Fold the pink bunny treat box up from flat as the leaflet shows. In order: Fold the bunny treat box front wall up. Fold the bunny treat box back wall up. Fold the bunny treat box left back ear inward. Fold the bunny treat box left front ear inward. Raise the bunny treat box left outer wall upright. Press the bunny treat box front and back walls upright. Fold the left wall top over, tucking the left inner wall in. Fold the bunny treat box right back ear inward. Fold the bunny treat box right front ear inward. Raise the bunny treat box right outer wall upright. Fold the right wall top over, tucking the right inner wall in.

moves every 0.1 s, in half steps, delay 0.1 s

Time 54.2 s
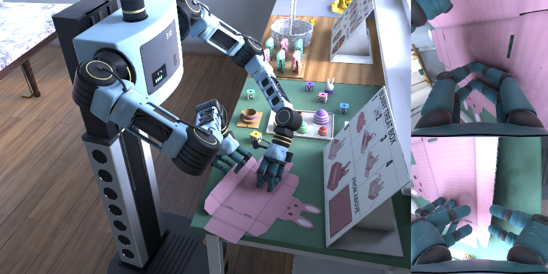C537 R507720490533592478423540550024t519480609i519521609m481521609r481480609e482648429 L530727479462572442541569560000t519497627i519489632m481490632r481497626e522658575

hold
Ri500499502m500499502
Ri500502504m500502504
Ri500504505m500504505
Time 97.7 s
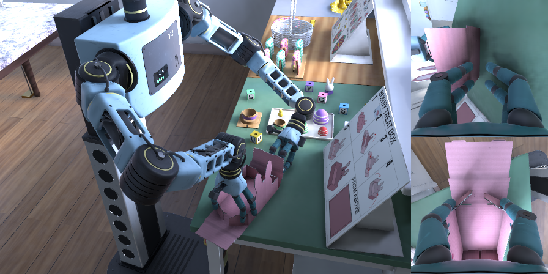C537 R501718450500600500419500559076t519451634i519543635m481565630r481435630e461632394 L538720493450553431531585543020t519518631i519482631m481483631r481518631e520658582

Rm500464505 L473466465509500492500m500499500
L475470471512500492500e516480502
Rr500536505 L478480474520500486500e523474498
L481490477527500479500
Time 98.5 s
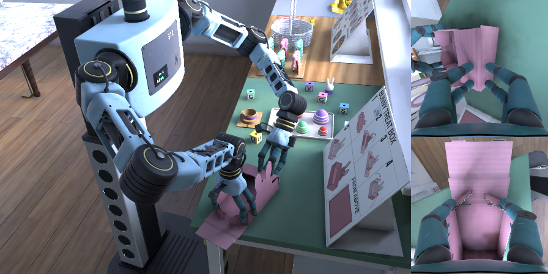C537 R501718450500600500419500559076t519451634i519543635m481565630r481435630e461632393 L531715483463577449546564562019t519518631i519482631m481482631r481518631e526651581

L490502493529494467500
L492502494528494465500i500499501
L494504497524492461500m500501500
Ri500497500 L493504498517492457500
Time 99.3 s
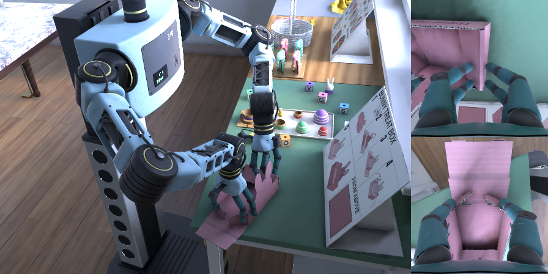C537 R501718450500600500419500559075t519451634i519543635m481565630r481435630e461632394 L530716482506595469558522579020t519518631i519482631m481481631r481518631e530648574

L499502501
hold
hold
Ri500499500m500474505r500526505 L497504503495498489500
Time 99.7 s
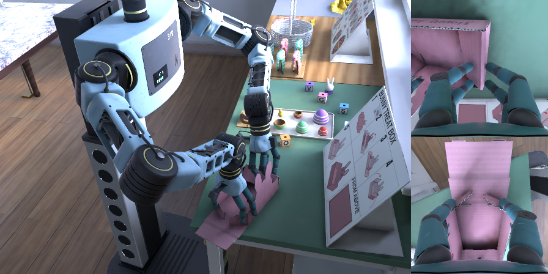C537 R501718450500600500419500559075t519451634i519543635m481565630r481435630e461632394 L530716482510595470558519579020t519518631i519482631m481481631r481518631e530648573

Rt500501500m500493502r500507502 L496502504489494474500
Rt500499500i500501500m500501500r500499500 L493502507482494464500e485514519
Rt500496501i500504501m500503500r500497500 L493500507480492461500
Rt500493501i500508501m500504499r500496499 L494500508475492465500
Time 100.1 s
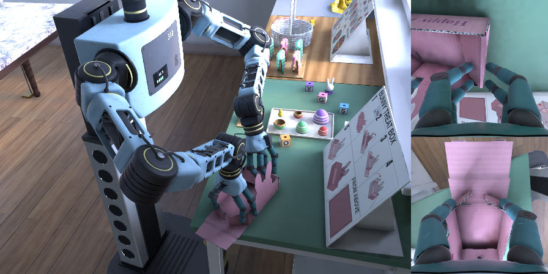C537 R501719450500600500419500559077t519450634i519543635m481568629r481432629e461632394 L530716482525590464558516580020t519518631i519481631m481481631r481518631e528650575

Rt500477493i500528493m500513493r500487493 L496502510472492471500
Rt500474489i500534488m500513492r500487492 L495502513469492474500
Rt500475487i500534485m500509494r500492494 L497502514468494475500i500501500
Rt500492495i500515492m500502498r500498498 L498504516468494475500
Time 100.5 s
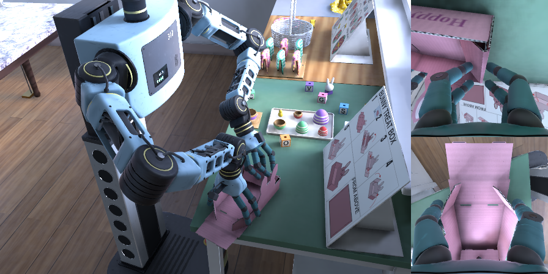C537 R501719450499600500419499559112t519427627i519570629m481579624r481421624e461632394 L529716483542577452557518580021t519518631i519481631m481482631r481518631e524653581

Rt500501501i500501499m500496503r500503502 L497504514471494478500
Rt500505503m500495503r500505503 L497504511479496484500
hold
Li500502499
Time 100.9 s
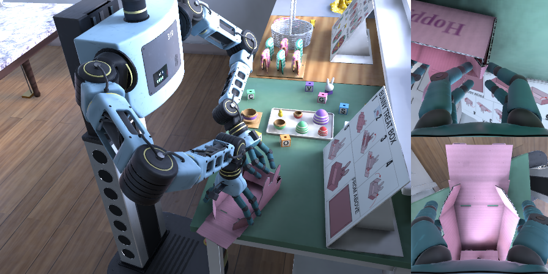C537 R501719450499600500419499559112t519424626i519577625m481577625r481422624e461632394 L529715485552563442557524578021t519518631i519480632m481482631r481518631e518656587

Rm500497502r500504503 Li500503499
hold
Ri500499500m500496502r500504503 Li500504499
L499500501
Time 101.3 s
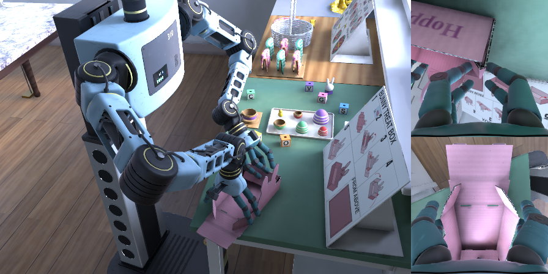C537 R501718450500600500419500559112t519425626i519576626m481577625r481424625e461632394 L529716485552562442557524578021t519518631i519480632m481482631r481518631e517657587

hold
Rm500496502r500503501 Li500505499
Lt500490501i500500499m500491500r500493501
Lt500490500i500501500r500486495
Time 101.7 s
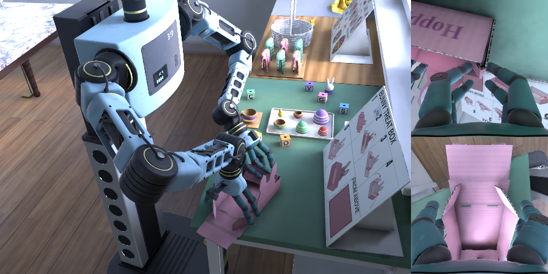C537 R501718450500600500419499559112t519425626i519575626m481576625r481426626e461632394 L529716485553562442557524578020t519518631i519481631m481481631r481518631e517657587

Lt500490500i500513496m500491500r500486495
Lt500487498m500494500r500486495
Lt500485496r500487494
Rr500501500 Lt500484494r500490494
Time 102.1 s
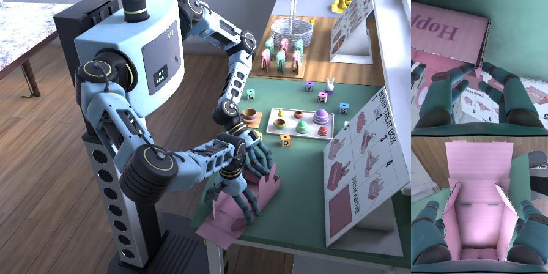C537 R501719450499600500419499559112t519425626i519575626m481574626r481426626e461632394 L529716485553562442557524578008t519509632i519485631m481472631r481503627e517657588

Lt500487493
Rr500500501 Lt500493494r500496496
Rr500500501 Lt501498495r500497496
Rr500500501
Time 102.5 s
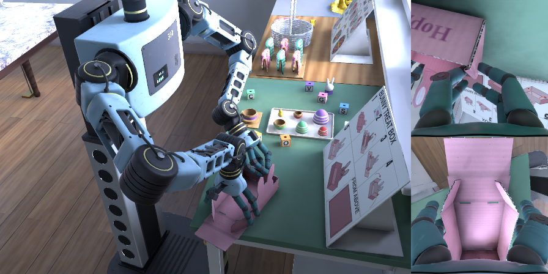C537 R501719450499600500419499559112t519425626i519575626m481574626r481426626e461632394 L529716485553562442558524578002t518503630i519485631m481471631r481495621e517657587

Rm500499501r500501500
Rr500501500 Lt500506504
Rm500499500 Lt499506506
Rm500499500 Lt498504505
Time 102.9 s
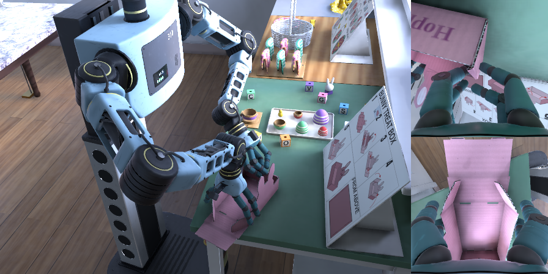C537 R501719450499600500419499559112t519425626i519575626m481574627r481425626e461632394 L529716485552562442558524578004t519508630i519488630m481471631r481493619e517657587

Lt498502504
Lt499497500
Rm500501500 Lt500493497
Rr500500499 L500498503
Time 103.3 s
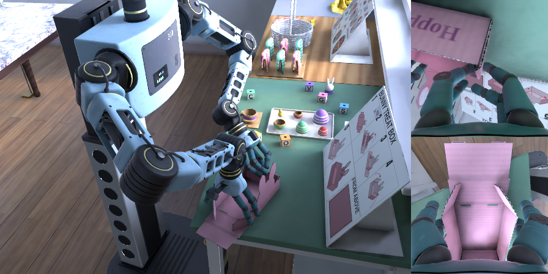C537 R501719450499600500419499559112t519425626i519575626m481574626r481425626e461632394 L529716485553562442557524578007t517512635i519489630m481471631r481493619e517657587

hold
Lt502497495
Lt503499496
Rr500499500 Lt503500496
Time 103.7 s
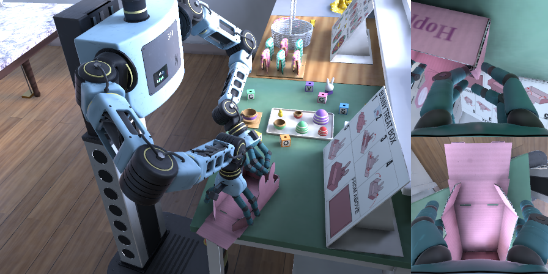C537 R501719450499600500419499559112t519425626i519575626m481575626r481425625e461632394 L530716486553562442557524578004t518509631i519489629m481471631r481493619e518657588

Lt502497496
Rr500500501 Lt501494497
Lt499491499
L497504500
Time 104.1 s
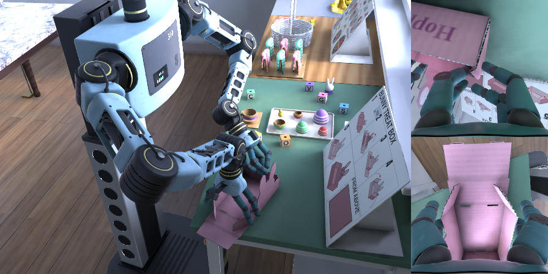C537 R501719450499600500419499559112t519425626i519575626m481575626r481424625e461632394 L530716486553562442558524578003t521510629i519490629m481471631r481493619e518657588

L497512500501498499500
L497516500506498494500t498500502
L496516498510500493500t497502502
L496516498512500492500t497503503
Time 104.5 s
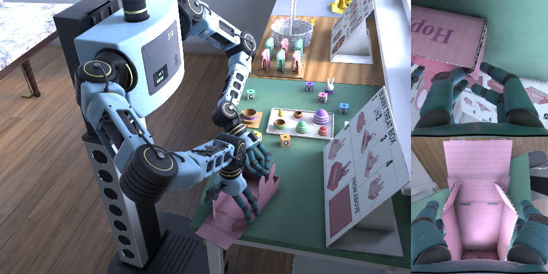C537 R501719450499600500419499559112t519425626i519575626m481575626r481425626e461632394 L529717485554562444557522579003t518508631i519488630m481471631r481493619e517658587

L499514499512500492500
L499514499509500495500t501500499
L499514501507500496500t503498497
L499514501
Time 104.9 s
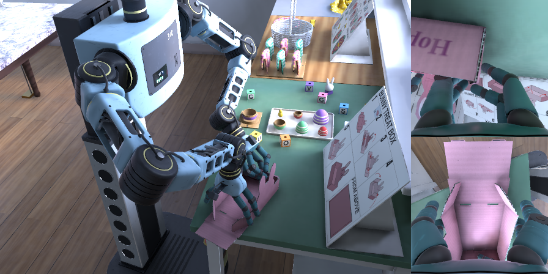C537 R501719450499600500419499559112t519425626i519575626m481575626r481425626e461632394 L529719485556563447558515580004t517510633i519490629m481471631r481492617e517659584

L499514501
L499514501t500498500r500502503
L497516503t500497500r500502504
L497516503t499496501
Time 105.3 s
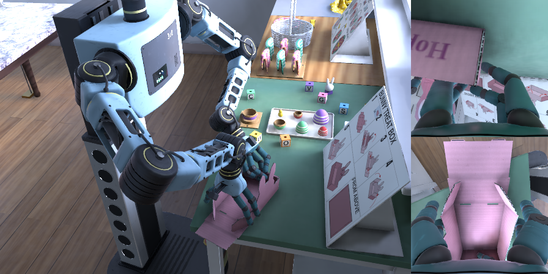C537 R501719450499600500419499559112t519425626i519575626m481575626r481425626e461632394 L529720485557563448558514580004t519509631i519489629m481471631r481491616e517660583

Lt499495500
Lr500504504
Lt500496498r500506506
hold
R500498500
L499512501
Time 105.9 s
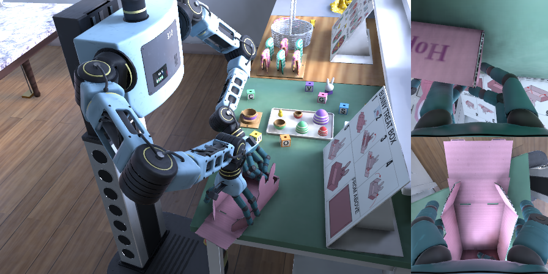C537 R501719450499600500419499559112t519425626i519575626m481575626r481425626e461632394 L529720485557563448558514580003t518508632i519489629m481471631r481489615e517660583

L497502500e506496494
R501500501 L499492501
R504500507 L501492507
R507498516 L507492516t501500499r500506505
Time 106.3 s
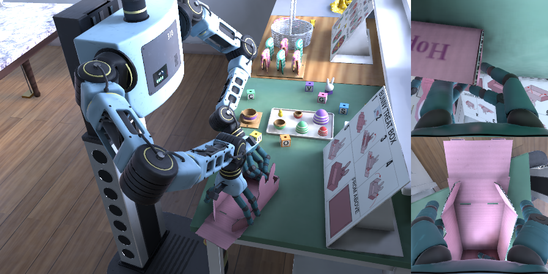C537 R502719450499600500419499559112t519425626i519575626m481575626r481425626e461632394 L529719485557564448558513580003t518508632i519489629m481471631r481490617e517659583

R513498529 L513496529t501500498r500508505
R519498540 L520498539t501499497r500510505
R526500547 L526500547t501497496r500509504
R527500552 L530500552t500495497
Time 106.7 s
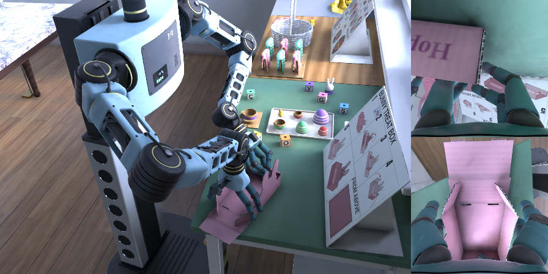C537 R504718455499600500419499559112t519425626i519575626m481575626r481425626e464633396 L532719490557564448558513580004t519510631i519490629m481471631r481494619e518657587

R527500552 L530500552t500493498i500505498r500505503
R526500547 L527500546
R519500537500500497500 L520500536
R514498526 L514500526t499498501r500496499
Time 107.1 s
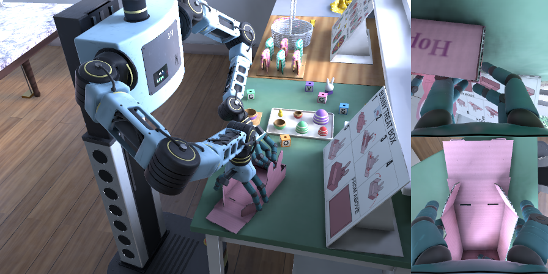C537 R509719464499600500419499559112t519425626i519575626m481575626r481425626e471636403 L537719498557564448559513580003t519509630i519490629m481471631r481495619e517652595

R507498513 Lt498497502r500493498
Lt497496502
Lt497495501r500496499
L499498501t499494498r500501500
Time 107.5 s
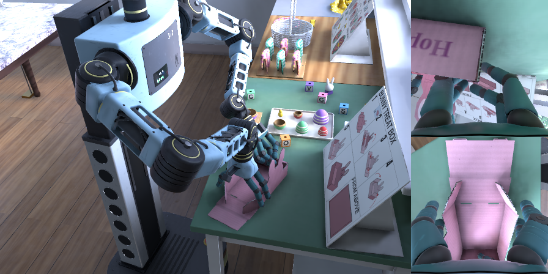C537 R511718466500600500419500559112t519425626i519575626m481575626r481425626e473636405 L538719501557564448558513580003t517509633i519490630m481471631r481490618e516650597

Lt501494496r500503501
Lt501500498
Lt501500500i500503499r500501500
Lt499500501i500499500r500498499
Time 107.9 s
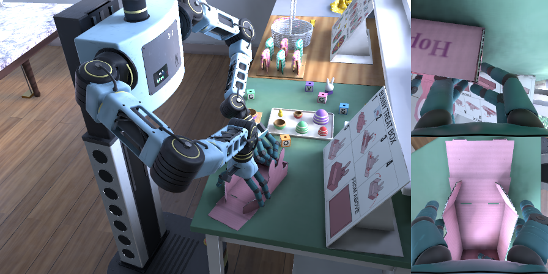C537 R511718466500600500419500559112t519425626i519575626m481575626r481425626e473636405 L538719501557564448558513580003t517509632i519489629m481471631r481492619e516650597

Lt499501501i500497500m500497500r500500499
Lt499504500i500495500m500495500r500502501
Lt500517499i500487501m500488500r500516507
R499500501 Lt501517498i500486501m500491500r500524510
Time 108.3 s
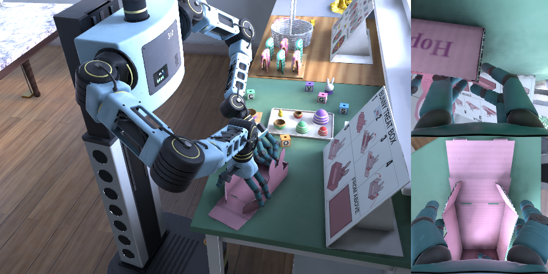C537 R511718466500600500419500559112t519425626i519575626m481575626r481425626e473636405 L538719501557564448558513580010t517512633i519486630m481468631r481492618e516650597

Lt502511498i500492501m500496500r500525510
L500502500m500503499r500528510
Lt501499499m500507499r500531509
Lm500510500r500534510
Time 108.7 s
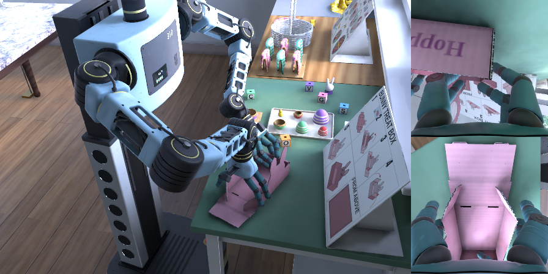C537 R510718466500600500419500559112t519425626i519575626m481575626r481425626e473636405 L538718501557563448559513580033t518525631i519476631m481463631r481506624e516650597

L504506504m500511500r500536508
L504504504t500498500i500502500m500501500r500519508
Rm500499500 L504502504t500494499i500507498m500504499r500506504
L504498504t500490498i500512497m500507498r500498502
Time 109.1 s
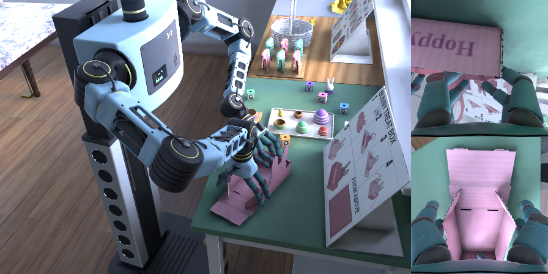C537 R510718466500600500419500559112t519425626i519575626m481576626r481424626e473636405 L538717501557563448559513580034t519527631i519477631m481471631r481511627e516649597

R500494500 L503486503r500499501
R499484499 L500470500t500492498r500501502
R497464500 L499460499506500506500t500501500i500497501m500500501r500510503
R497446500 L500456497517502515500t500507502i500489503r500515504e527468494
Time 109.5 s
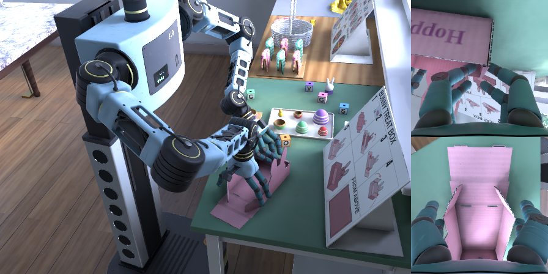C537 R511717466500600500419500559112t519425626i519575626m481574626r481425626e473636405 L539714501557564448558513580014t519517629i519487628m481478629r481509628e517648598

R497450500m500501500 L503458494525502520500r500514503e537464484
R497468500 L503460492529504522500t500504501
L499468493524504519500
L499480496518504513500
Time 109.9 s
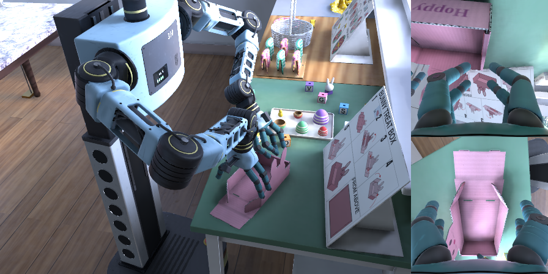C537 R511710466500600500419500559112t519425626i519575626m481575626r481425626e473632403 L539708500548576457558509581031t519524631i519477631m481476631r481523631e522643597

L497488497
hold
hold
hold
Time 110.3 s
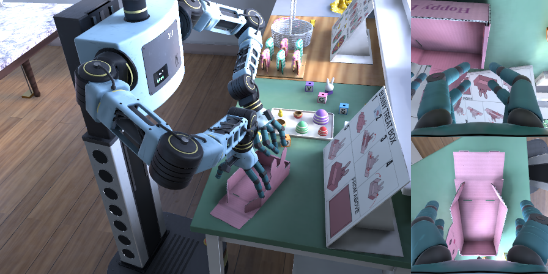C537 R511709466500600500419500559112t519425626i519575626m481575626r481425626e473632403 L539706500544581461559507580031t519524631i519476631m481476631r481524631e524641595

L499500501
Rt500502501m500497501r500502501
R496496496507508502500t500513505i500489505m500486505r500513505 L494498500503508500500
R492492488517520503500 L489494500510522502500
R489488483525530503500t500511504i500490505m500490504r500511504 L483490500517534500500
R486486480528534503500t500512502i500491503m500489502r500511502 L480488500520540500500
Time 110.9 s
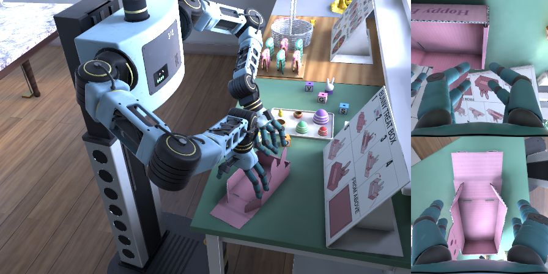C537 R510709466499600504422497562112t519434630i519569629m481566629r481433629e471632402 L538706500542582460563505578031t519524631i519476631m481476631r481524631e525640595

R485486478528536503500t500513500i500485501m500486501r500514501 L480492497520544500500
R485486478531536504500t500511500r500513500 L480494494520544500500
R485486478531536504500t500510500i500489500m500489500r500511500 L483500491520544500500
R486486477531536504500t500510500i500489500m500489500r500511500 L485506490520542500500
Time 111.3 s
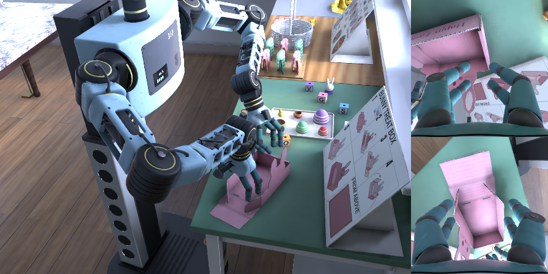C537 R508707463500598521437483576090t519449631i519555631m481553631r481447631e461633394 L535704500532586461580497559031t519524631i519476631m481476631r481524631e527636594

R486488477530536505500t500504500i500489500m500490500r500505500 L488510487520542500500
R488490476530536505500t500504500i500496500m500496500r500505500 L490512487520542500500
R491490476531536504500t500503500i500496500m500497500r500504500 L493514487520542500500
R495492474531536504500t500503500i500497500m500497500r500504500 L493514487520542500500
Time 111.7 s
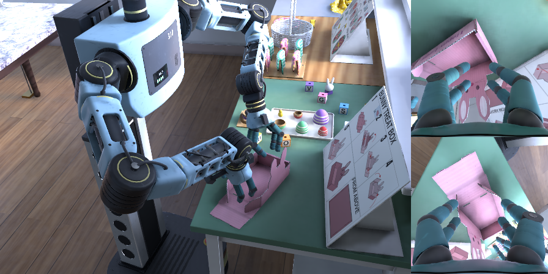C537 R506704459504592538455467583072t519456631i519544631m481543631r481455631e449633388 L533706498522591465593492536031t519524631i519476631m481476631r481524631e530635590

R499494473531536504500t500509499i500486499m500486499r500514499e445492483 L493516487520542500500
R501498472530536505500t500503500i500495500m500494500r500506500 L495518489520544500500e521488458
R505500473531536504500t500499500i500501500m500502500r500499500 L496518490520544500500
R506502475531536504500i500505500m500506500 L497518491520542500500
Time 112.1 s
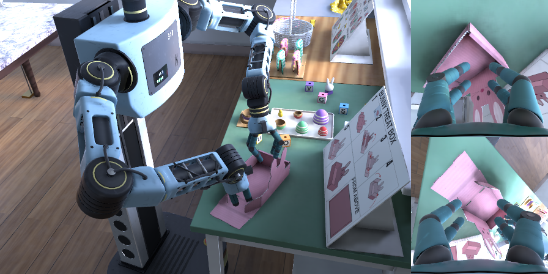C537 R506703455511584553475451583057t519463631i519536631m481535631r481464631e440632385 L532709495513595471599490510031t519524631i519476631m481476631r481524631e533633584

R508506476531536504500 L499518493520542500500
R510506479531536504500 L497520494520542500500
R512510480530536505500 L497520497518542502500
R512514483528536503500 L499520499518542502500
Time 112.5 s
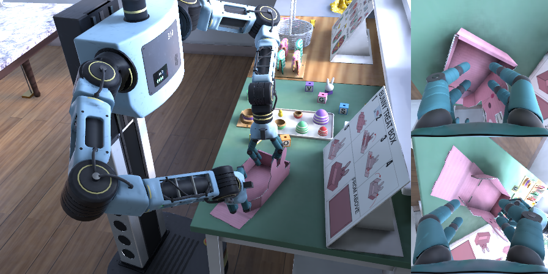C537 R508704451522573564494435576065t519459631i519541631m481540631r481459631e433633385 L531713494506598480598491483031t519524631i519476631m481476631r481524631e536632576

R512518486528536503500 L500520500520542500500
R510520490530538502500 L500520500520542500500
R510522493531538504500 L499520499520542500500
R510524496531538504500 L499520499518540499500
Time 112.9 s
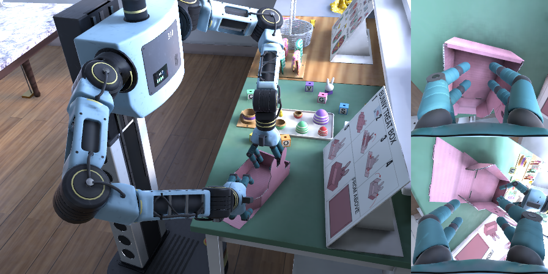C537 R511706448535562570511423563065t519459631i519541631m481541631r481459631e428636385 L531716494501600491591495458031t519524631i519476631m481476631r481524631e537632569

R508524500528536503500 L497520500514532500500
R507524502528534503500 L499520501
R508524500521526502500 L499522501
R510522502 L500522503
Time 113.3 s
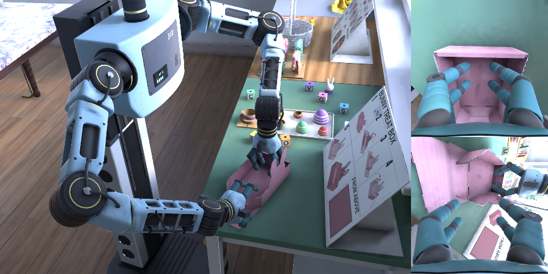C537 R513710447549551571525414544065t519459631i519541631m481541631r481459631e425641387 L531720494500600500580500440031t519524631i519476631m481476631r481524631e538633563

R507518502 L500522503
L499522501
L499522501
L499522501
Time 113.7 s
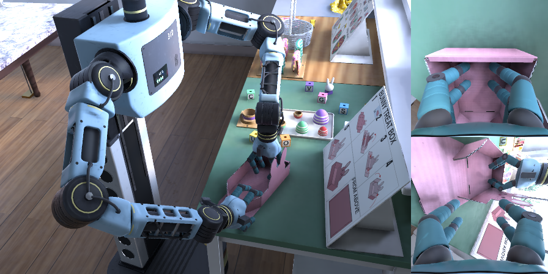C537 R514714447553547571528412537065t519459631i519541631m481541631r481459631e425645389 L531724494500600500580500440031t519524631i519476631m481476631r481524631e537635562

R500498503 L497518503
R501500501
hold
L499518501
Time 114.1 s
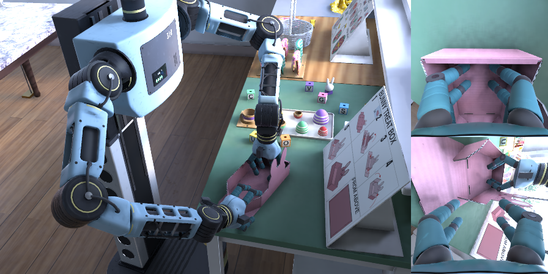C537 R514714448553547571528412538065t519459631i519541631m481541631r481459631e425645389 L531725494500600500580500440031t519524631i519476631m481476630r481524631e537635562

Lm500499501
hold
Lt500501501
hold
R501498501 Lr500501501
R503498500 Li500500501
hold
Lm500500502
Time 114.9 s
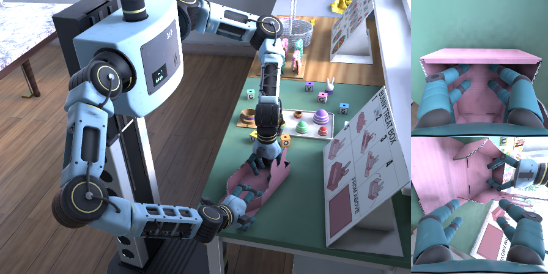C537 R514714448553547570528412538065t519459631i519541631m481541631r481459631e425645389 L531725494500600500580500440031t519523631i519476631m481476631r481524631e537636561

Lt500502501
hold
Li500499501r500501501
R505502509
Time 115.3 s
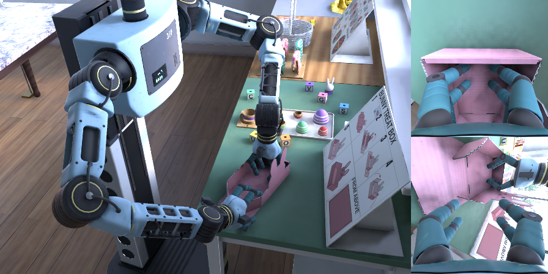C537 R515714448553547570528412538065t519459631i519541631m481541631r481459631e425645389 L531725494500600500580500440031t519524631i519476631m481476631r481524631e537636561

R523508536 Lm500499501
R533514560
R514512561
R486506549
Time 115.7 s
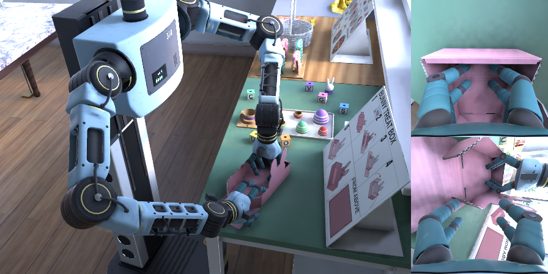C537 R518715454553547571528412538065t519459631i519541631m481541631r481459631e428648391 L531725494500600500580500440031t519524631i519476631m481476631r481524631e537636562

R472500543 Lt500502500
R474500545 Lm500499501
R488500551
R503500552 Lm500498501
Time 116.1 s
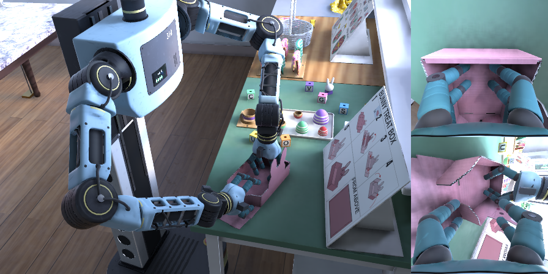C537 R514716462553547570528412538065t519459631i519541631m481541631r481459631e429649391 L531725494500600500580500440032t519524631i519476631m481476631r481524631e537636562

R517498547e542504504
R529500539 Lr500502501e499504493
R536500526
R536500518 Li500498501
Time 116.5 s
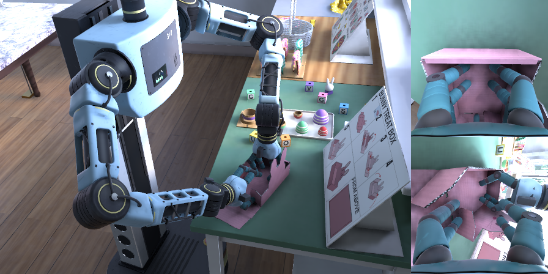C537 R517716470553547570528412538065t519459631i519541631m481541631r481458631e434650392 L531725494500600500580500440032t519524631i519476631m481476631r481524631e537635561

R532500508r500501500
R521500502
R496500498
R472500494
